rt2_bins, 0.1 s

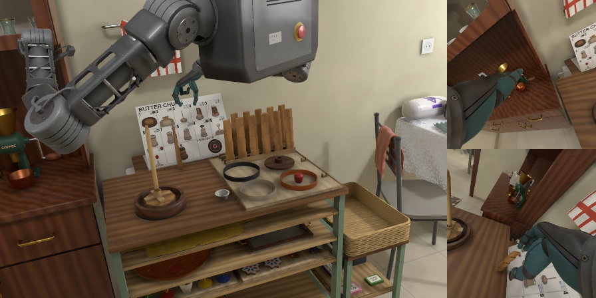R 551 -220 315, 2 3 -100, 78 62 3, 45, tips 15 16 125, 23 74 125, 6 78 125, -10 40 66. L 543 339 457, 0 -1 -100, -98 17 0, 28, tips 55 -104 74, 26 -143 97, 4 -150 106, -17 -142 101. Base. Camera -644 834 749, 64 -67 -38, -74 -66 -8

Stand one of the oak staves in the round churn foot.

0 140 133 119 128 125 145 179 128 130 128 128 131 128 128 125 128 128 128 128 128 128 128 128 128 128 182 128 128 128 128 128 128 128 128 128 128 128 128 128 128 128
